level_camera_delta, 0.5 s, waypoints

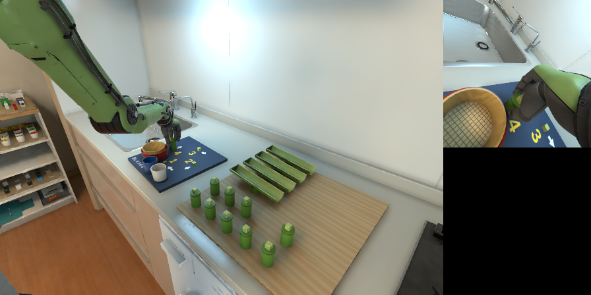R -237 473 935, 1 100 8, 13 -8 99, 30, tips 15 24 124, 21 68 126, 4 69 125, -12 62 122. Base. Camera 532, -1 48 88, 100 3 0

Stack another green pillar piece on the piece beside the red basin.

R500467499500500500507t500497500i500505500m500504500r500510500 B500500500
